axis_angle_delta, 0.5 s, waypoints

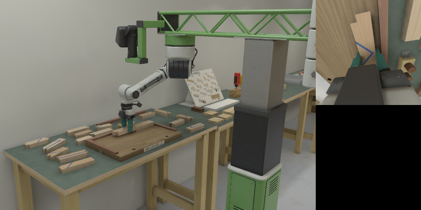R 718 -5 54, 0 0 -100, 100 2 0, 41. Base. Camera -621 1156 677, 66 -70 -26, -73 -69 1

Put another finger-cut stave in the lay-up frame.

position: 0.0 0.0 -0.8; rotation: 0.94 -0.35 0.03 0.5; gripper: 5.6
base: 0.0 0.0 0.0
